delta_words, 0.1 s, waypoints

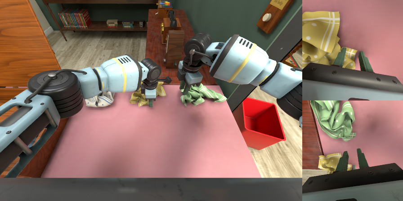R 150 417 389, -1 100 0, 26 1 -97, 26. L -1 520 401, 1 100 0, 0 0 -100, 38. Base. Head 0 52. Camera 537, 0 79 62, 100 0 0

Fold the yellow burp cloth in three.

R right 0 L down 5 cw 1 B500501500 E498500
